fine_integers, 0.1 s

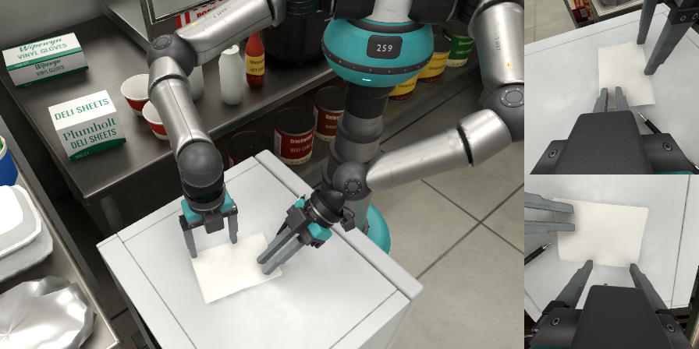R 430 -302 888, -1 0 -100, 50 -87 0, 70. L 456 -197 880, 36 -62 -70, -87 -49 -1, 14. Camera 885 -154 1616, -66 -8 -75, -11 99 0
42988,-30242,88834,-30345,-8082,200,7016,45602,-19702,88043,22358,-13100,9498,1369

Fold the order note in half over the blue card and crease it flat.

43063,-30393,87512,-30348,-8102,188,7016,45582,-19630,87809,22404,-13118,9455,1370
